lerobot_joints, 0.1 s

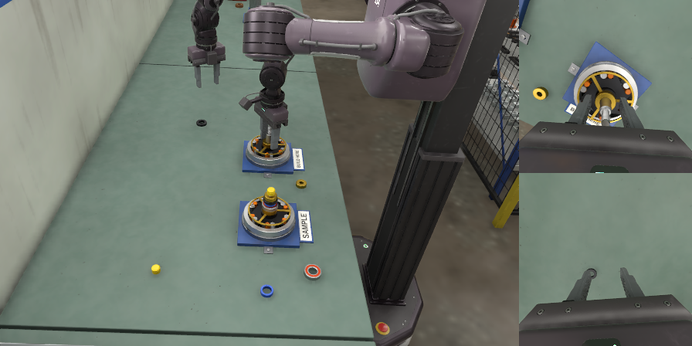R joints 100 36 -120 76 -68 14 8, 567 -264 120, 0 0 -100, -85 -53 0, 52. L joints 93 5 -116 103 -65 -3 38, 356 -24 68, -1 0 -100, 52 -85 0, 49. Torso joints 770. Base. Camera 377 1003 762, 0 -78 -62, -100 -4 5
{"right_j1.pos": 99.9, "right_j2.pos": 36.0, "right_j3.pos": -120.3, "right_j4.pos": 75.9, "right_j5.pos": -68.0, "right_j6.pos": 13.7, "right_j7.pos": 8.5, "right_grip.pos": 47, "left_j1.pos": 92.7, "left_j2.pos": 5.2, "left_j3.pos": -115.5, "left_j4.pos": 102.7, "left_j5.pos": -64.7, "left_j6.pos": -2.7, "left_j7.pos": 37.7, "left_grip.pos": 45, "t1.pos": 769.5, "forward.pos": 0.0, "left.pos": 0.0, "turn_left.pos": 0.0}

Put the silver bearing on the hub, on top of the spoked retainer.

{"right_j1.pos": 99.9, "right_j2.pos": 36.0, "right_j3.pos": -120.3, "right_j4.pos": 76.0, "right_j5.pos": -68.0, "right_j6.pos": 13.7, "right_j7.pos": 8.5, "right_grip.pos": 47, "left_j1.pos": 95.3, "left_j2.pos": 6.4, "left_j3.pos": -112.9, "left_j4.pos": 105.4, "left_j5.pos": -67.0, "left_j6.pos": -0.9, "left_j7.pos": 39.1, "left_grip.pos": 45, "t1.pos": 769.6, "forward.pos": 0.1, "left.pos": 0.1, "turn_left.pos": 0.0}
